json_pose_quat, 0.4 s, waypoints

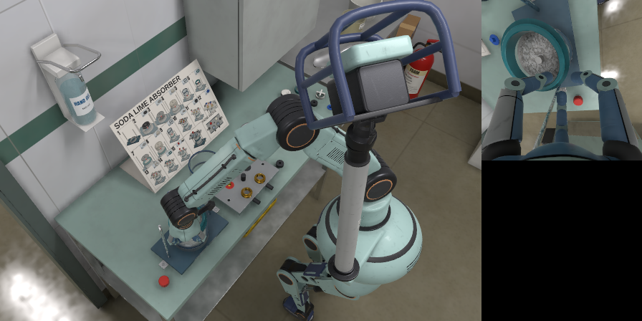R 312 418 134, 14 -13 -98, -70 69 -19, 34, tips 0 -25 147, 21 13 146, -22 13 146. Base. Camera -167 767 1283, 37 -47 -80, -78 -62 0
{"arm": {"position": [0.312, 0.418, 0.134], "rotation": [0.041, -0.382, 0.919, -0.088], "gripper": 0.034, "thumb": [0.000, -0.025, 0.147], "index": [0.021, 0.013, 0.146], "middle": [-0.022, 0.013, 0.146]}, "base": [0.000, 0.000, 0.000]}

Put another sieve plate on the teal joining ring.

{"arm": {"position": [0.307, 0.392, 0.161], "rotation": [0.038, -0.371, 0.924, -0.083], "gripper": 0.021, "thumb": [0.000, -0.021, 0.145], "index": [0.017, 0.010, 0.144], "middle": [-0.017, 0.010, 0.145]}}
